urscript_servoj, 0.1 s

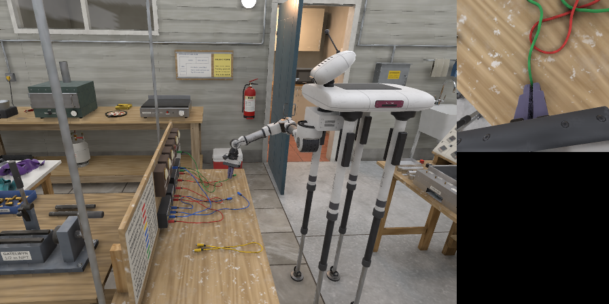R joints 93 90 -110 100 -77 59 -57, 634 -294 30, 17 26 -95, 84 -54 0, 4. Torso joints 674. Base. Camera 806 1383 889, -9 -92 -37, -100 9 1
servoj([1.6198, 1.5778, -1.9165, 1.7430, -1.3481, 1.0349, -0.9880])
rq_move(246)
set_torso([0.674])
set_base([0.000, 0.000, 0.0000])

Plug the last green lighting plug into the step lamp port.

servoj([1.5755, 1.5515, -1.9069, 1.6542, -1.3216, 1.0968, -1.1917])
rq_move(255)
set_base([0.000, 0.000, 0.0001])
